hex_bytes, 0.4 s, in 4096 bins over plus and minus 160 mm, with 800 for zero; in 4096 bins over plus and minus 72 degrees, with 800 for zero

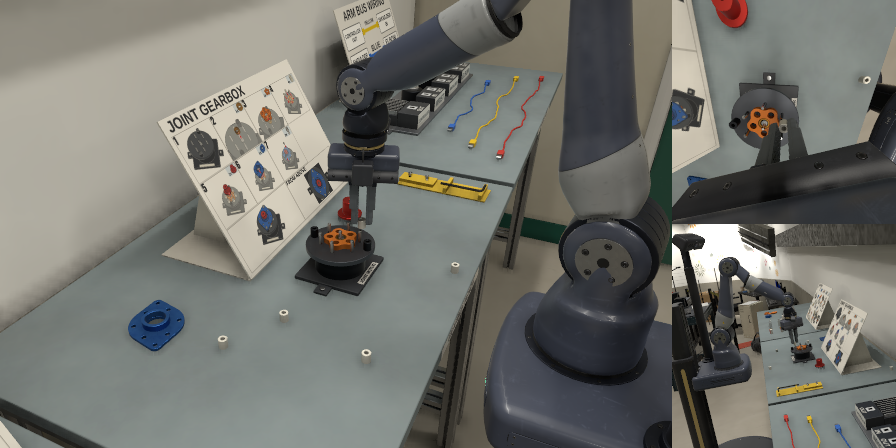R 44 474 831, 0 100 0, 100 0 -9, 13. Base. Camera 584, 0 51 86, 100 0 0

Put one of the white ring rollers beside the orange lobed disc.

8127E98107F98077F4EE5800800800
